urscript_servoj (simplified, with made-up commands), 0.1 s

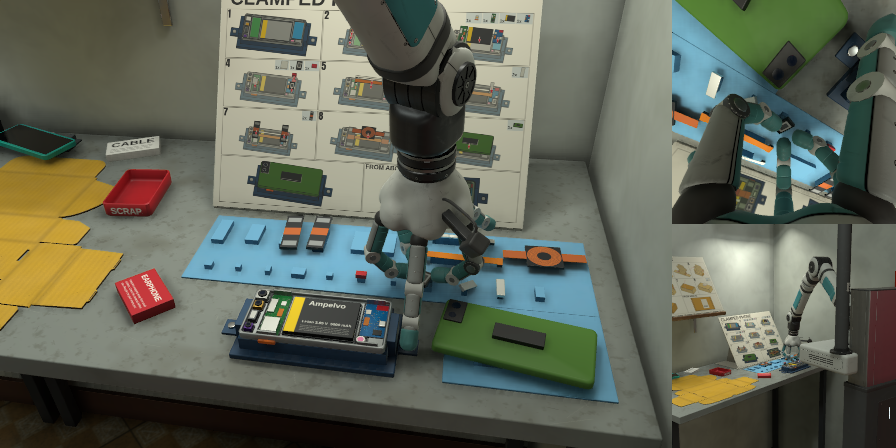R joints 12 45 95 1 36 -96, 632 -120 16, 6 0 -100, 13 99 0, 19, tips 0 -18 133, 111 -36 131, 11 14 132, -10 14 133, -111 -36 131. Torso joints 689. Base. Camera 81 -281 485, 74 37 -57, 42 -91 -4
servoj([0.2126, 0.7903, 1.6549, 0.0164, 0.6345, -1.6681])
rq_move(224)
set_thumb([0.000, -0.018, 0.133])
set_index([0.111, -0.036, 0.131])
set_middle([0.011, 0.014, 0.132])
set_ring([-0.010, 0.014, 0.133])
set_little([-0.111, -0.036, 0.131])
set_torso([0.689])
set_base([0.000, 0.000, 0.0000])

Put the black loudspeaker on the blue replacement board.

servoj([0.2126, 0.8022, 1.6556, 0.0164, 0.6204, -1.6688])
set_thumb([0.000, -0.017, 0.132])
set_index([0.113, -0.037, 0.128])
set_middle([0.011, 0.014, 0.133])
set_little([-0.113, -0.036, 0.129])
